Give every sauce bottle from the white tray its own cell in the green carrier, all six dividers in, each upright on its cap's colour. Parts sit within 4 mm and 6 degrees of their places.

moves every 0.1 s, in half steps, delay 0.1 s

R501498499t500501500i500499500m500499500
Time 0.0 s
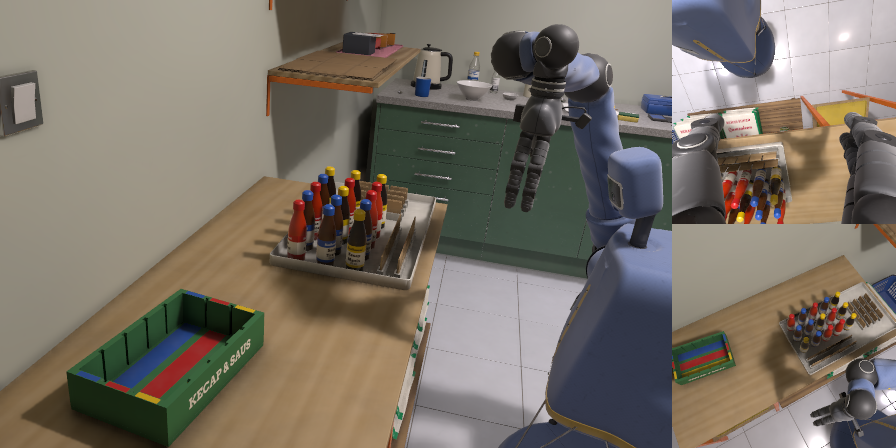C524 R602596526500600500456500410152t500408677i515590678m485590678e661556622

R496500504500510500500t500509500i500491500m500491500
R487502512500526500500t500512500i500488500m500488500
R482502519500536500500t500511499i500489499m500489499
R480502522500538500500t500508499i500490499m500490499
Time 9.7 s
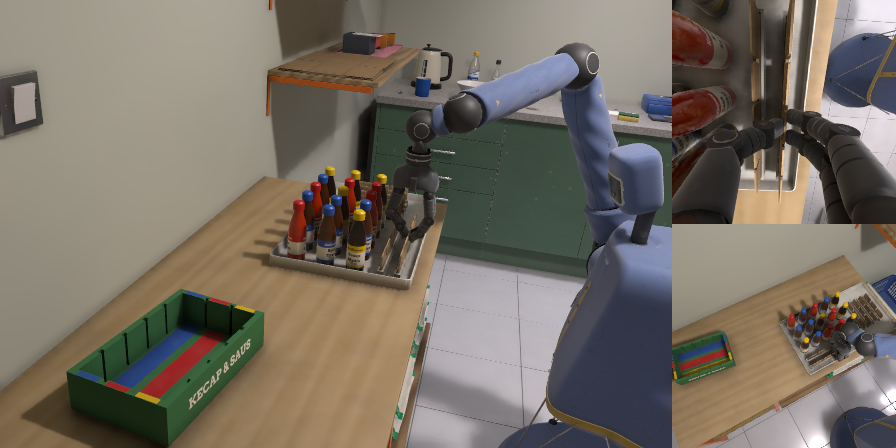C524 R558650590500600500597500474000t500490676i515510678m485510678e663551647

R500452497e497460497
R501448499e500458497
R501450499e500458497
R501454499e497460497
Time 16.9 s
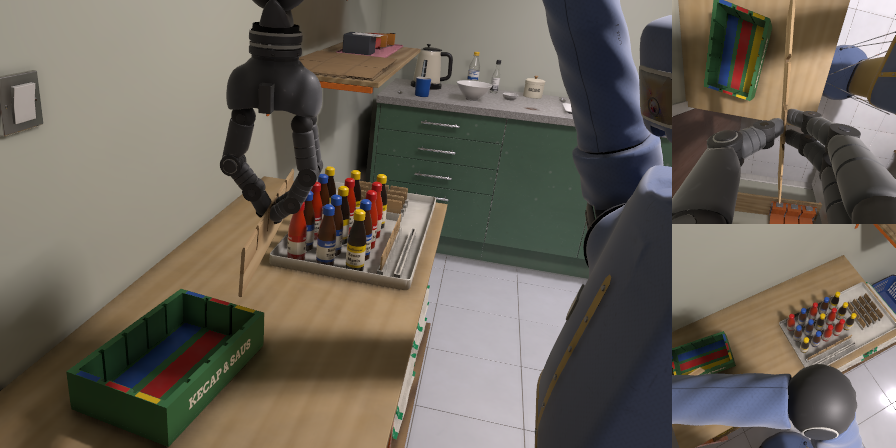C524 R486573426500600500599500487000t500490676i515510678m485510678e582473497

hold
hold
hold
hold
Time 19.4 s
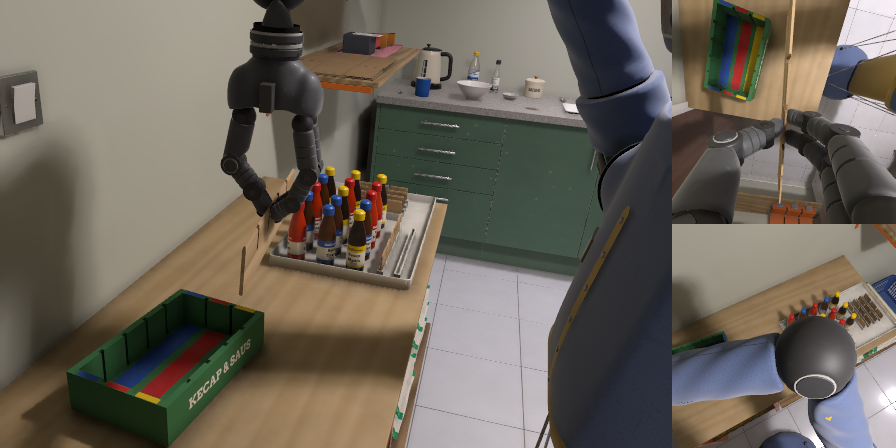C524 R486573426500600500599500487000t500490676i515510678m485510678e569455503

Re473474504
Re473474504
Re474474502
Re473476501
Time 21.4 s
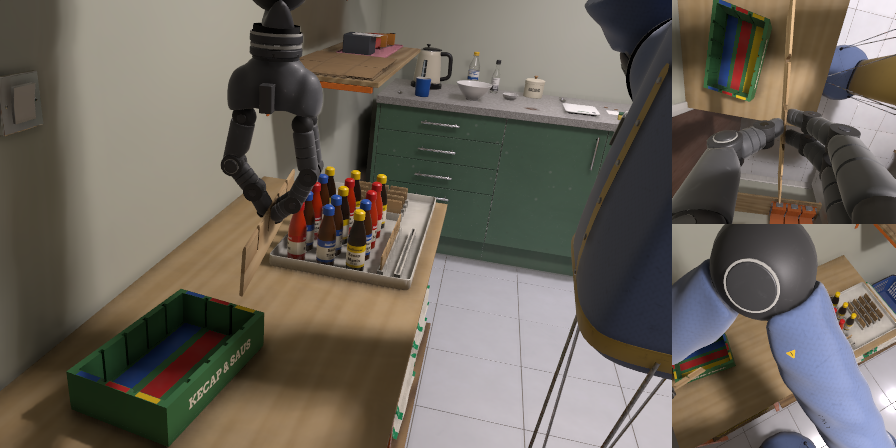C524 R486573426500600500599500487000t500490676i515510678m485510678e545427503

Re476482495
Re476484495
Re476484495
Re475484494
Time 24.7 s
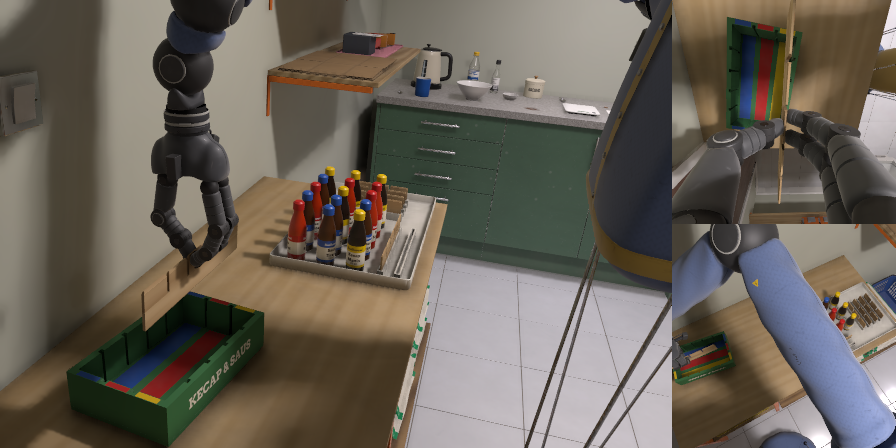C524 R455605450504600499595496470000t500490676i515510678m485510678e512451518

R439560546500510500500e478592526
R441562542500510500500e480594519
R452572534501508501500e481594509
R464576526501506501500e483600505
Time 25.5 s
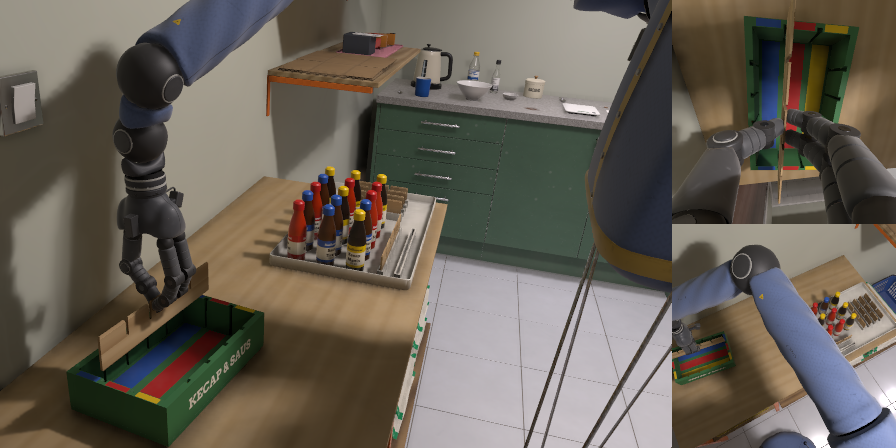C524 R438633464505600498592494461000t500490676i515510678m485510678e505487526

hold
R501496499
hold
hold
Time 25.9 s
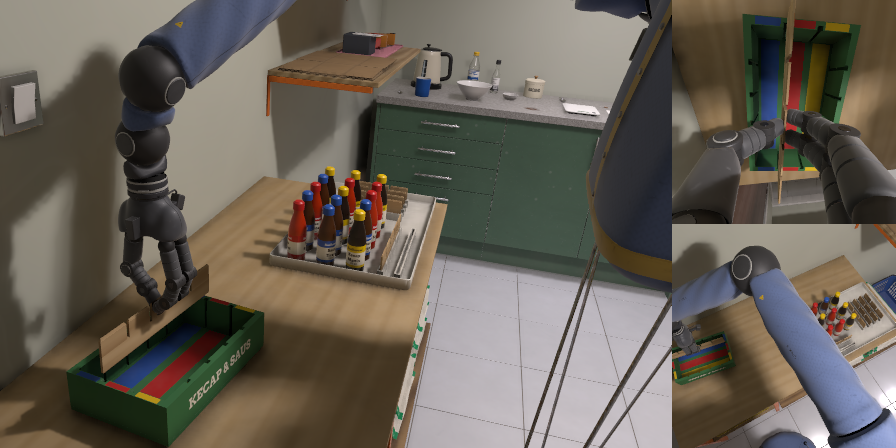C524 R438633464505600498592495461000t500490676i515510678m485510678e505487526

R500502500499500499500
R499506501
R499508501
R501508499
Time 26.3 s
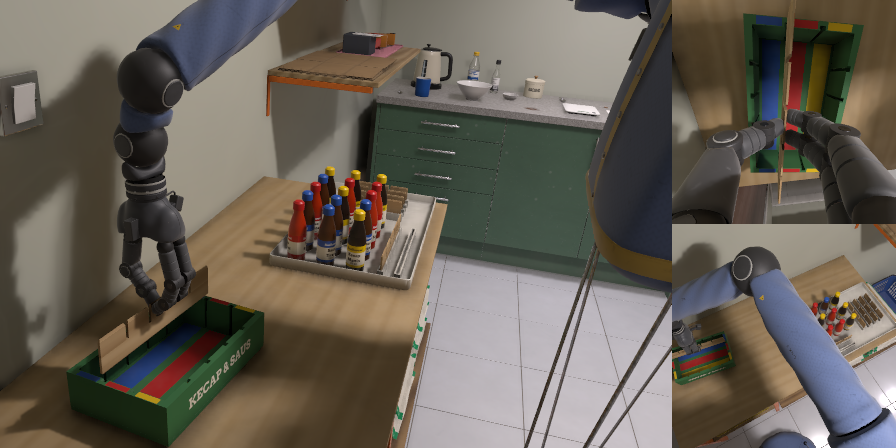C524 R437634464505600498592494461000t500490676i515510678m485510678e504488526

R503506497
hold
hold
hold
R503504497500498497500
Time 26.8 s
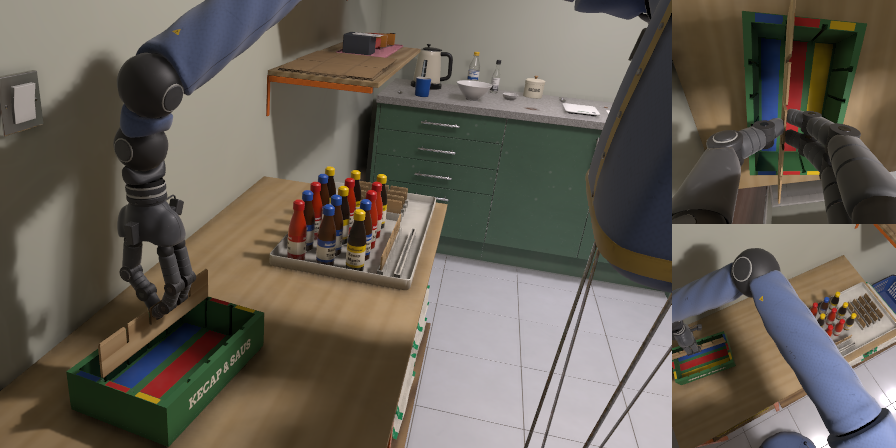C524 R437635464505600498592494462000t500490676i515510678m485510678e504489526

R503514497
R502520496
R500518497
R503510497
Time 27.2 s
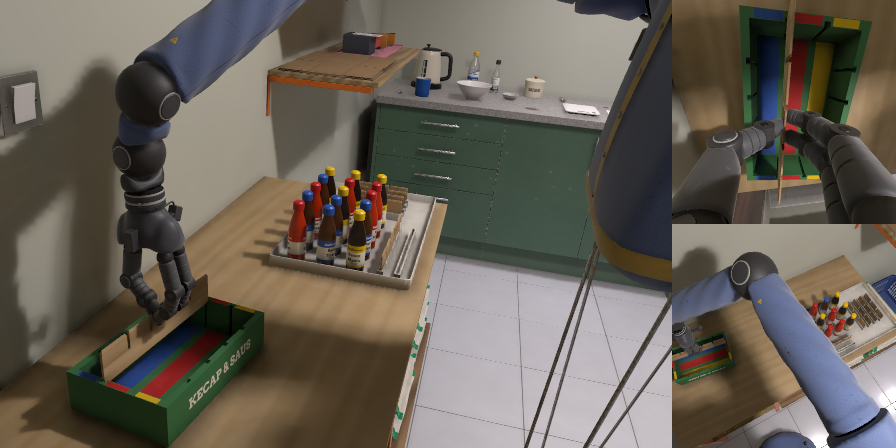C524 R437639464507600497592493462000t500490676i515510678m485510678e504492524

hold
hold
hold
R500514497e497528497
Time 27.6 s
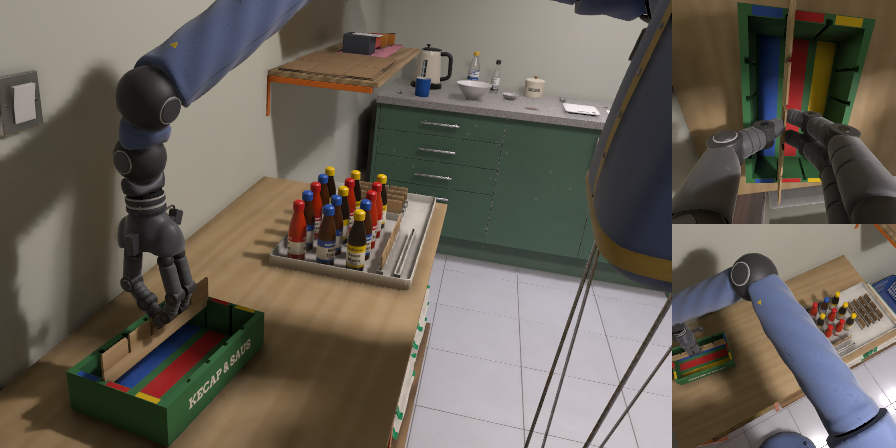C524 R438640464507600497592493462000t500490676i515510678m485510678e504493524

R500530497e496552501
R503538497e497552497
R501536499501500501500e497542491
R501536499e499536487
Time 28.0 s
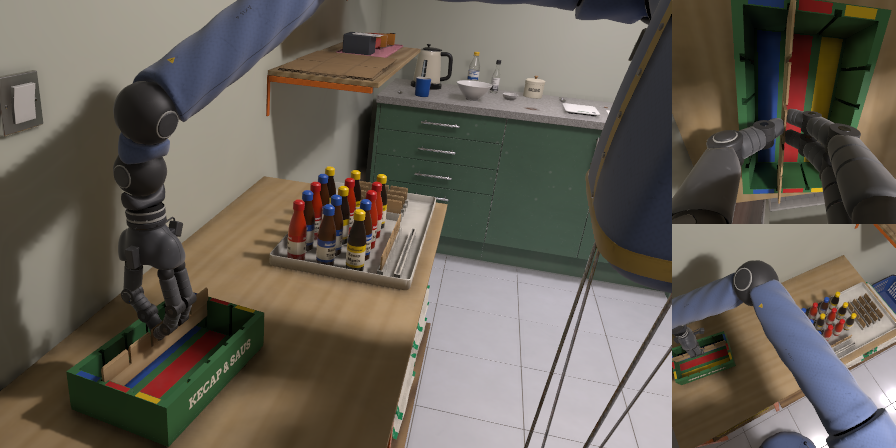C524 R437647464507600497592493462000t500490676i515510678m485510678e504500525

R502532496t500519491i500483492m500483492
R502520496t500507498i500494498m500494498
Rt500499500i500501500m500501500
Rt500498500i500502500m500502500
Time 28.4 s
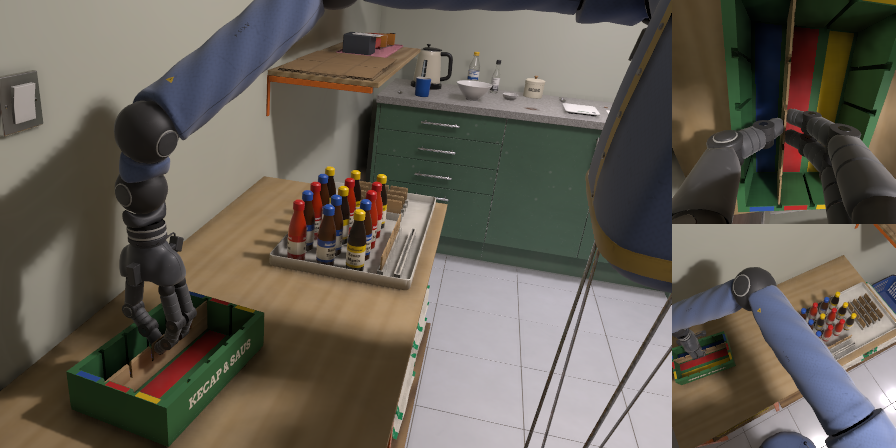C524 R437652464506600498592493462000t500489677i515511678m485511678e503505523

R503498497t500497499i500503499m500503499
Rt500496499i500504499m500504499
Rt500495500i500504500m500504500
hold
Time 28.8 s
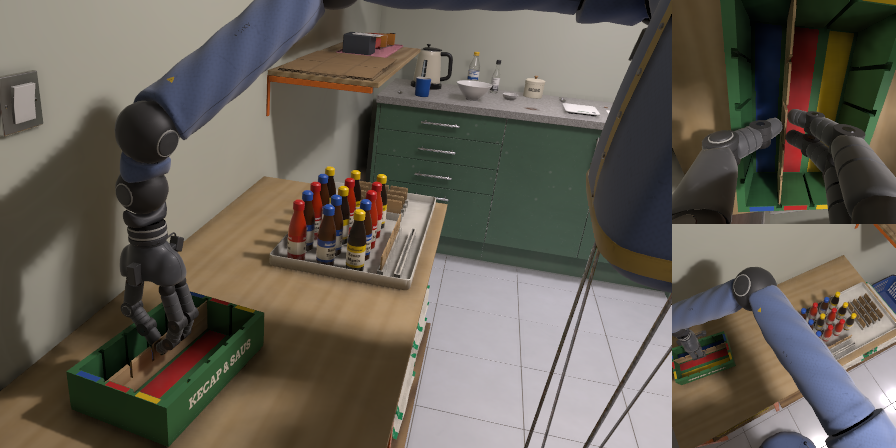C524 R437652464506600498592494462007t500485676i515515677m485514677e503505523

hold
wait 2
R503472500
R511448506
R538444525500498503500
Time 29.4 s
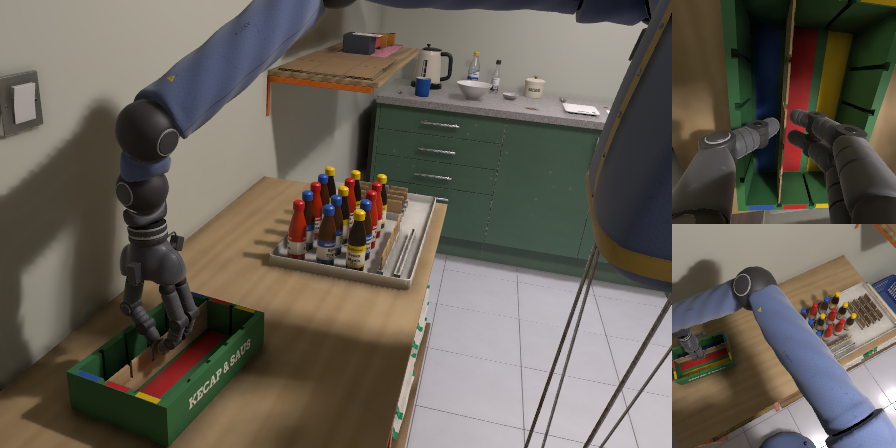C524 R438651464506600498592494462012t500482676i515516678m485516678e504504524

R568460546
R586476559500498503500e527464587
R592490562501496501500e530472587
R590494563503496503500e533482584
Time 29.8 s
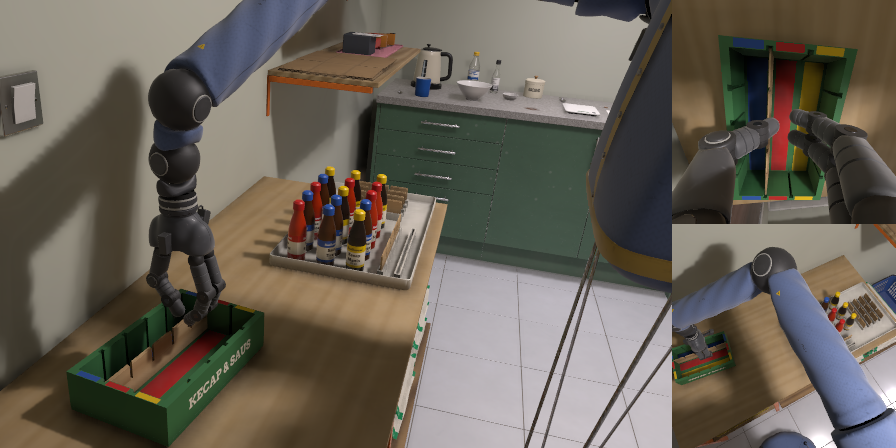C524 R450642473504600498593496463012t500482676i515516678m485516678e508494540

R589496562501496501500e535486580
R590498560501496501500e538484577
R592496562501498501500e543492583
R593496561501498501500e551518595
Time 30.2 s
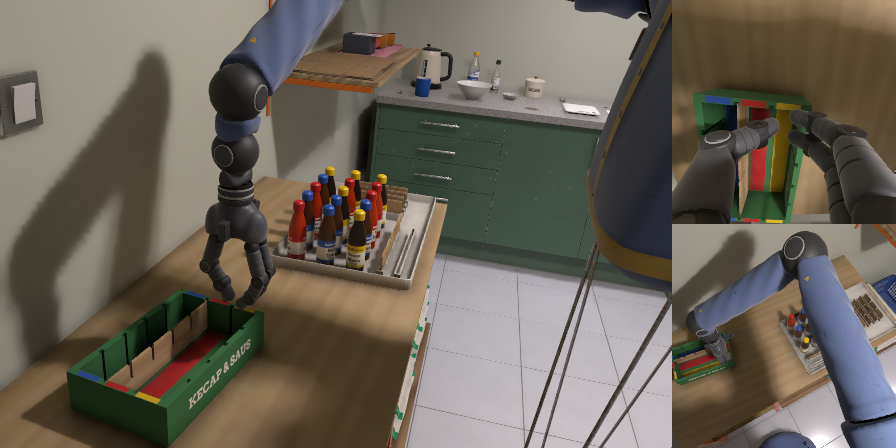C524 R469641486501600499594499466012t500482676i515516678m485516678e516488558

R592494562501496501500e555522593
R592498562501496501500e557514586
R590494560501498501500e567530591
R590494560503498503500e571532590
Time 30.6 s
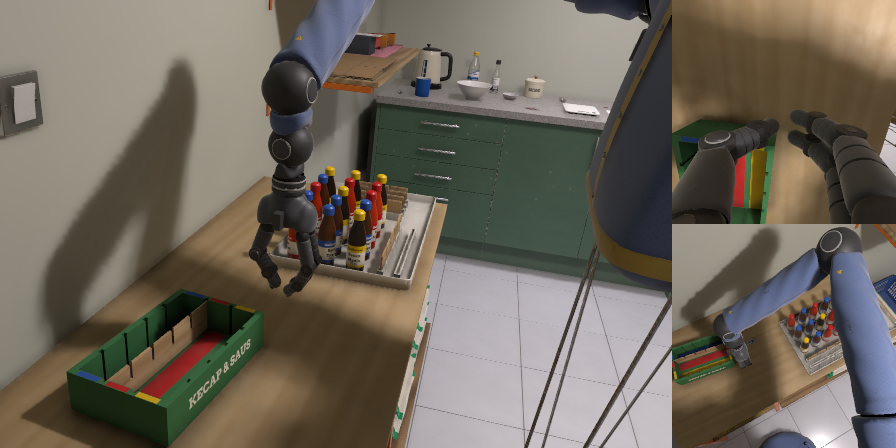C524 R489641500498600500595501468012t500482676i515516678m485516678e528491578

R592496562503496503500e570516580
R589494562501496501500e570494574
R592496562501498501500
R592496562501498501500
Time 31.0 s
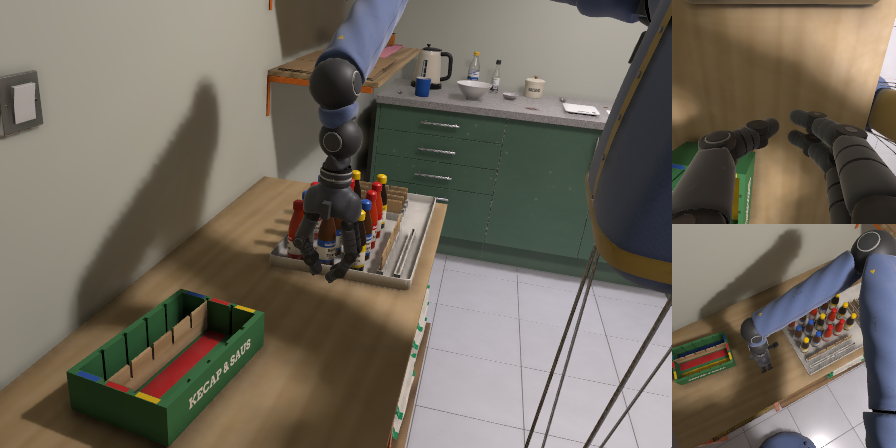C524 R509640514496600501595504470012t500482676i515516678m485516678e544493596

R592498562501496501500
R586494565503496503500e590496566
R584496569e597498565
R579498574501498501500e616502570
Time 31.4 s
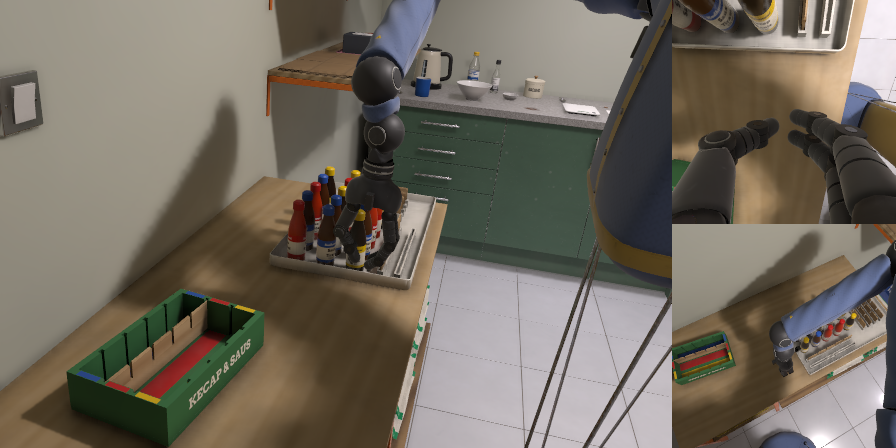C524 R528639528493600501596507473012t500482676i515516678m485516678e562493611

R571498581501498501500e628500569
R564500588e634502563
R554498595e641502556
R544500599e642502548
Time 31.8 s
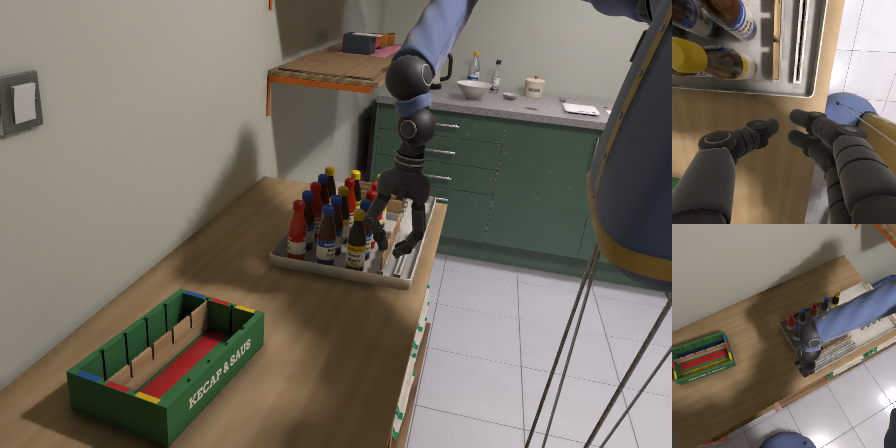C524 R544639546492600502596508474012t500482676i515516678m485516678e589493625

R537504600e642506539
R528500603501498501500e632502529
R524506604e628512522
R509508599e611534516
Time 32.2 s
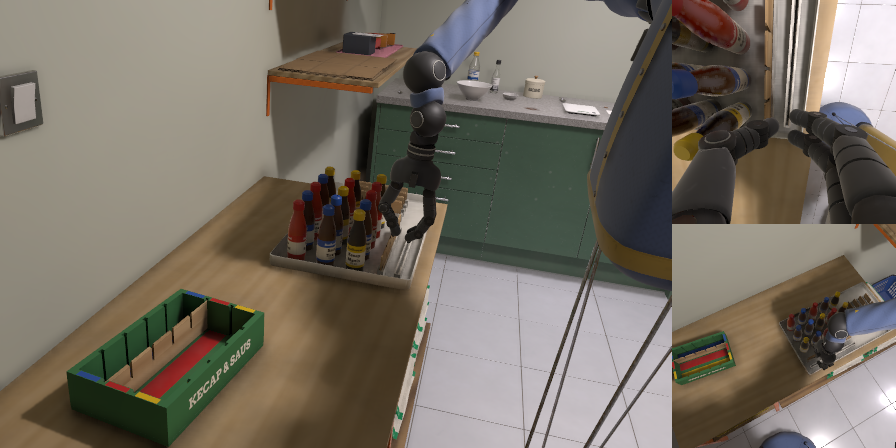C524 R552640568492600502596509474012t500482676i515516678m485516678e618493633

R492512593e585546511
R473514564
R458512531
R467506506
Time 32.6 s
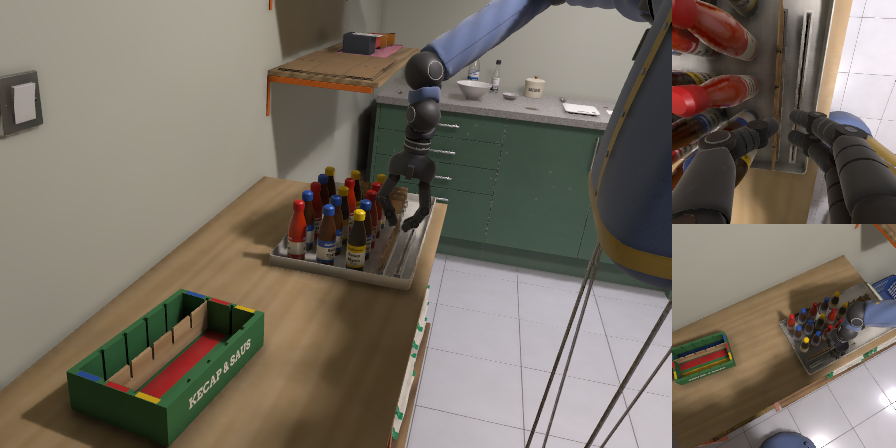C524 R551643587491600502596509475012t500482676i515516678m485516678e635500635

Re506526500
Re521524502
hold
hold
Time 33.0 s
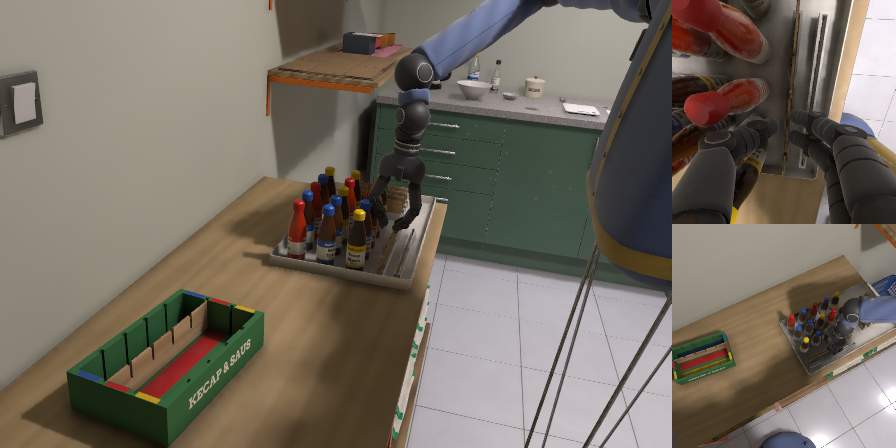C524 R547645589491600502596509475012t500482676i515516678m485516678e633502635

R504514496500502500500e506518500
R507532493e504532499
R507540493e499528499
R504534496500502500500t500504500i500497500m500497500e493518498
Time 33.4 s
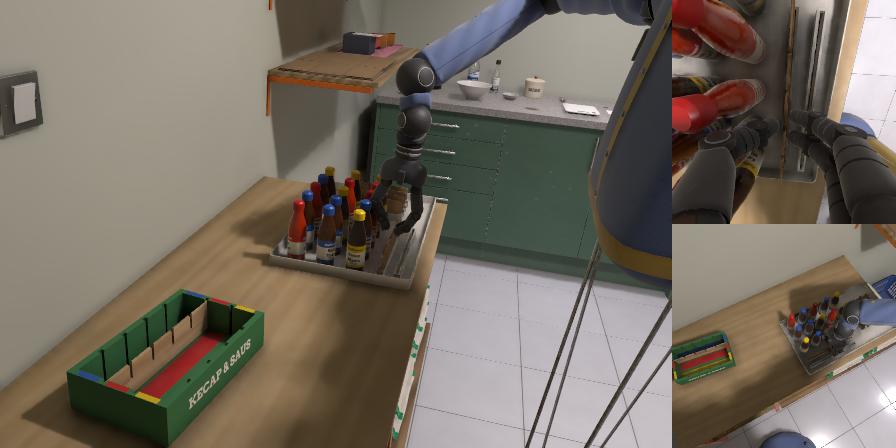C524 R548648588492600502596508474012t500482676i515516678m485516678e633506635

R504520496i500496500m500496500e497510500
R503506497t500505500i500496500m500496500e503506500
Rt500504500i500496500m500496500e507502502
Rt500499500i500496500m500496500
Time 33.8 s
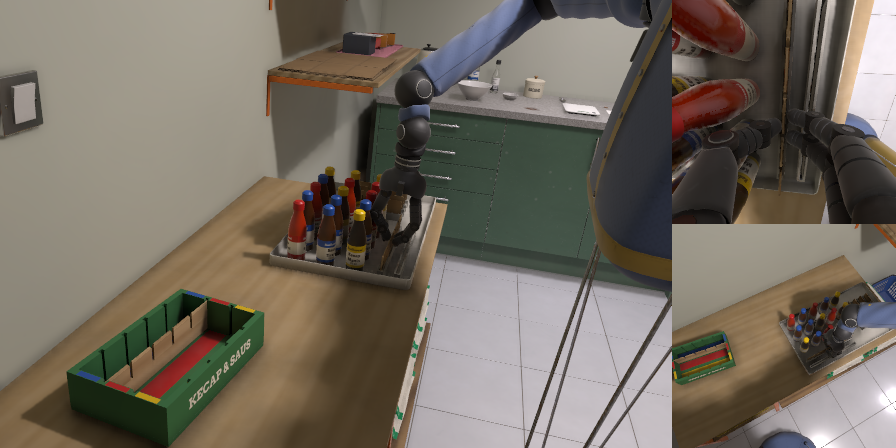C524 R548654588492600502596508473005t500486676i515513678m485513678e632508635

R502498496i500495500m500496500
Rt500501500i500498500m500501500
Rt500513495i500494497m500494497
Rt500523489i500487493m500486493
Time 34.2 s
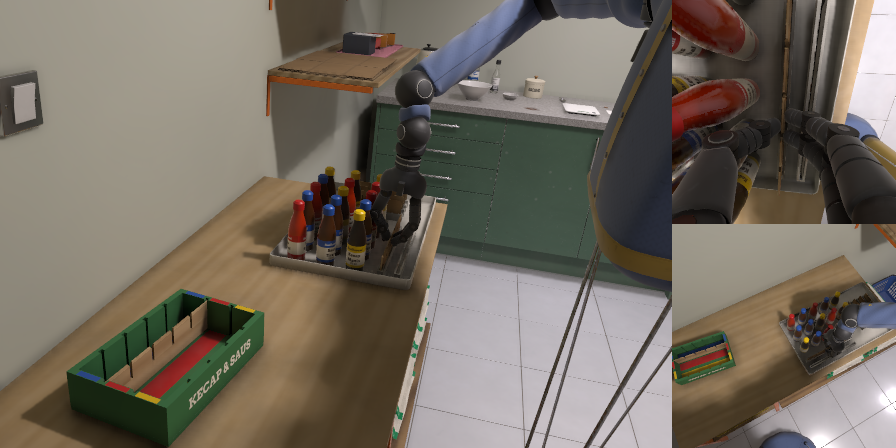C524 R548654588492600502596508473002t500485677i515509678m485510678e632509635

Rt500528485i500480490m500479490
hold
Ri500480490
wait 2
R500472497
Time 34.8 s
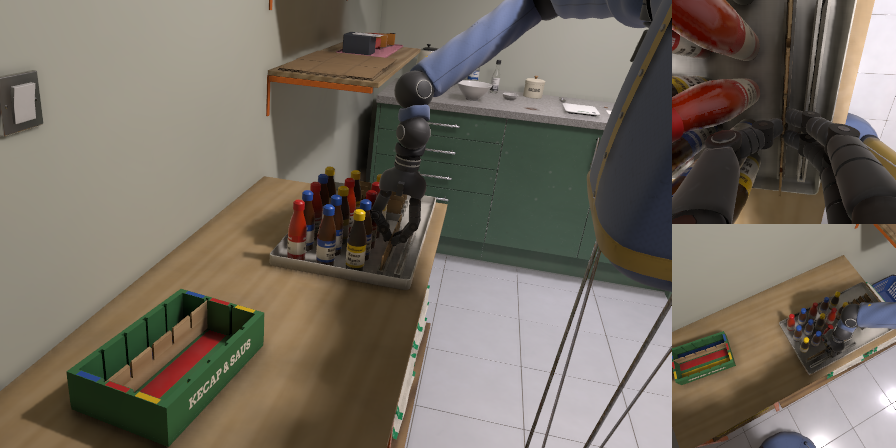C524 R548654588492600502596508473000t500489676i515509677m485509677e632509635

R503448497
R513432493
R524430488
R536430468
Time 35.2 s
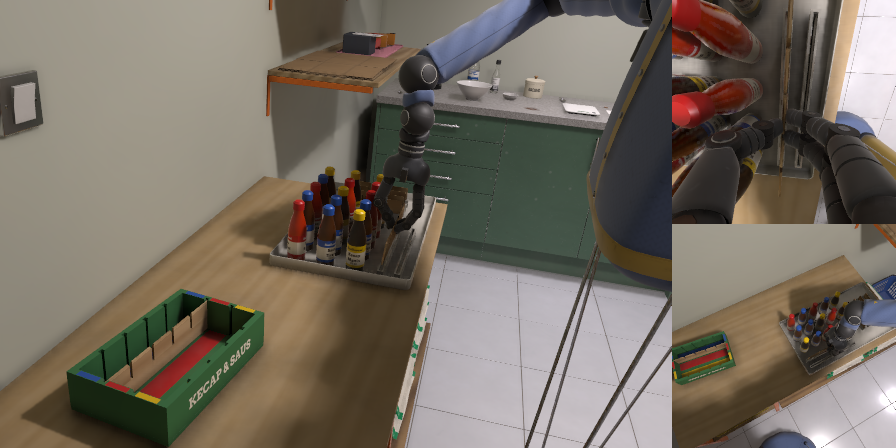C524 R550643587492600502596509473000t500489676i515509677m485509677e636506635

R538436447
R515458420500502497500e465486498
R487482399500502494500e404492497
R470494390500502494500e377498492
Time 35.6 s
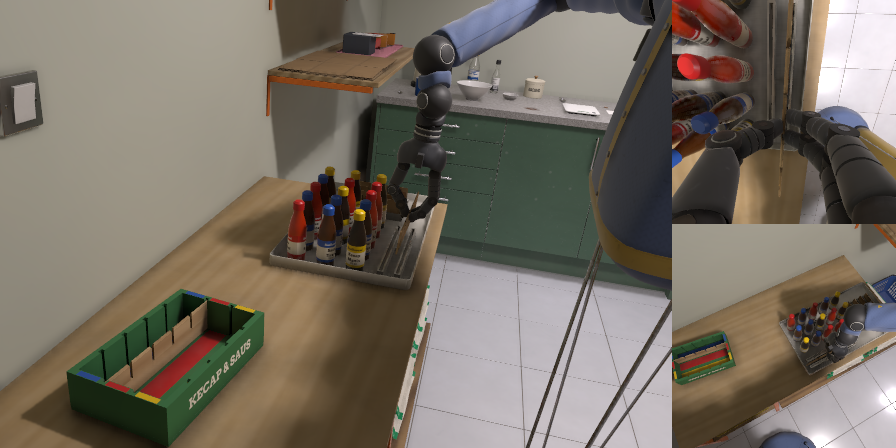C524 R555632574492600502596508472000t500489676i515509677m485509677e639503635

R470498390499504496500e379500485
R472496392499504496500
R473494390
R468494393499502499500
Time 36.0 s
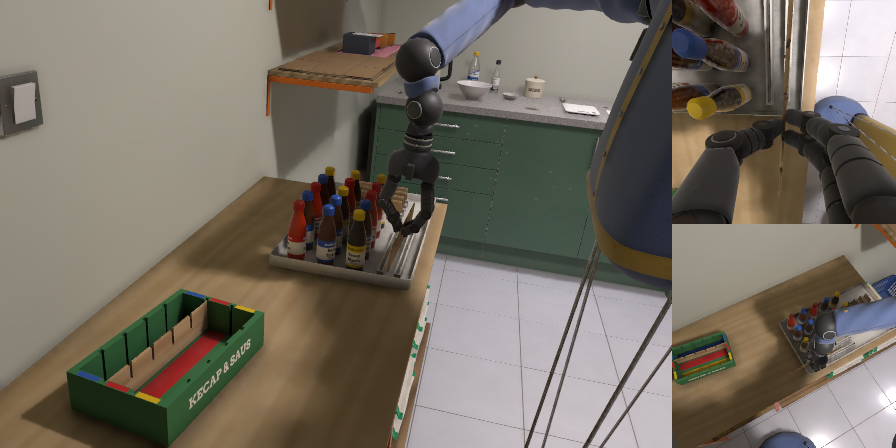C524 R548632552495600502595505470000t500489676i515509677m485509677e610503632

R462496396497502497500e377502457
R453496398499502496500
R448496401500504497500
R443496405499504499500
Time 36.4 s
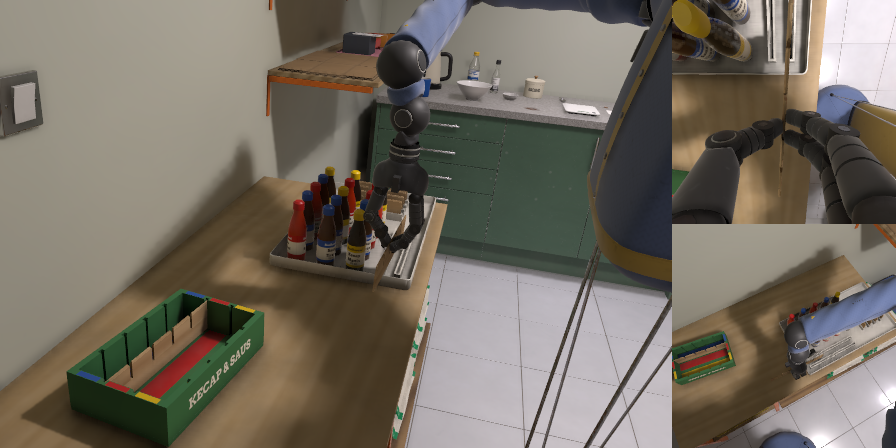C524 R539632530498600502595503468000t500489676i515509677m485509677e580504621

R437496411497502497500e404502439
R433496415
R426498419499502499500
R420500424
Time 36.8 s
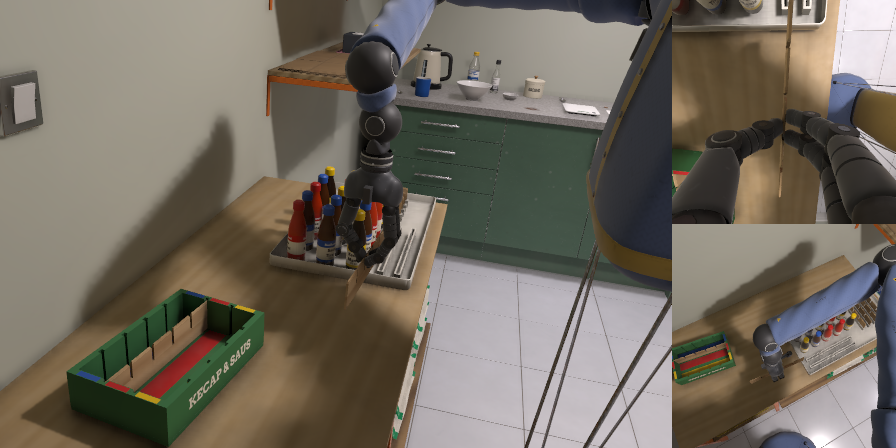C524 R524632511500600501594500467000t500489676i515509677m485509677e556504606

R416498428499502499500e430500434
R416498431
R414496433500502500500
R414498433500502500500
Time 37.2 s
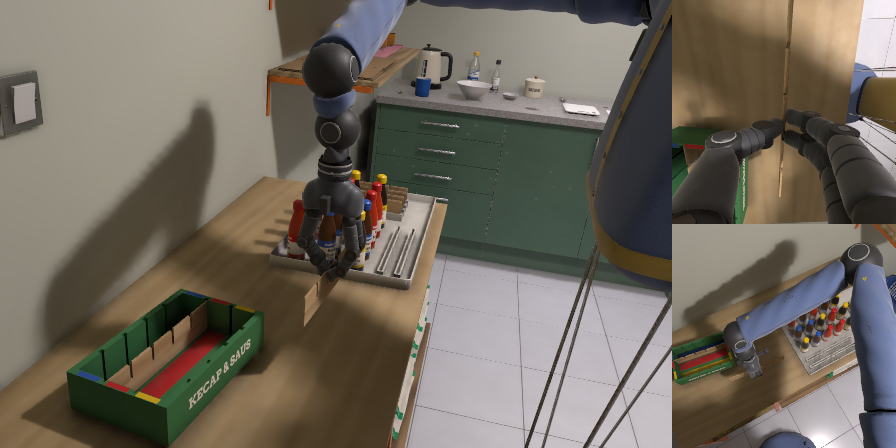C524 R506632497502600500594499465000t500489676i515509677m485509677e539505591

R414498433500502500500
R414498433499502501500
R414498433497502500500e451502428
R414498435
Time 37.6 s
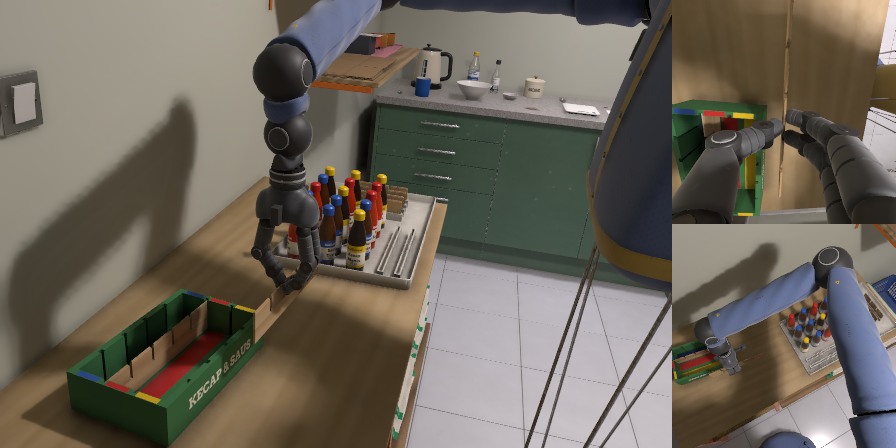C524 R486633483503600500593497464000t500489676i515509677m485509677e526507575

R413498434500502500500
R414498433500502500500e454502414
R416498431500502500500e452476402
R416498434e453476401
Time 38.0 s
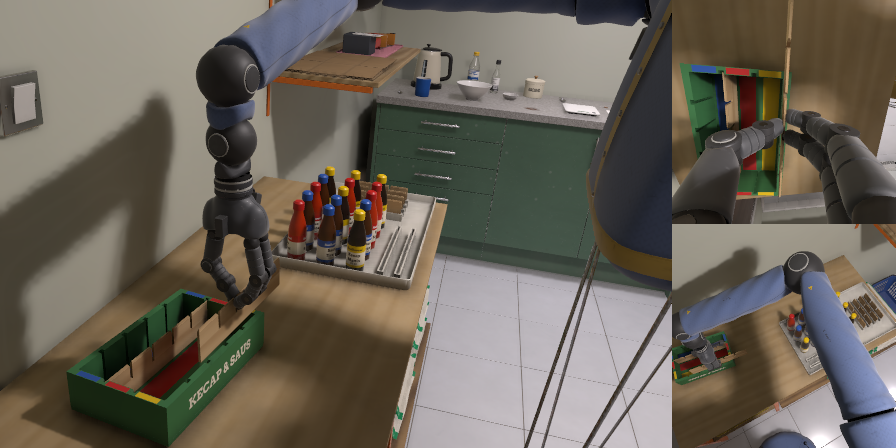C524 R467633469505600499593495463000t500489676i515509677m485509677e515507557

R418498437499502501500e464494410
R434496447e474508429
R453498462
R478500480
